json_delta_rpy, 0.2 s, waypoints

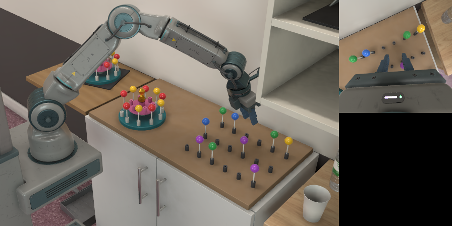R 552 -446 155, 34 -15 -93, -31 -95 4, 36. Base. Camera -565 -1136 976, 61 58 -53, 69 -72 1

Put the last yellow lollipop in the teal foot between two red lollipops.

{"arm": {"position": {"x": 43.6, "y": -96.9, "z": -14.0}, "rotation": {"roll": 0.2, "pitch": -4.0, "yaw": -15.3}}, "base": {"forward": -0.1, "left": 0.0, "turn_left": 0.0}}
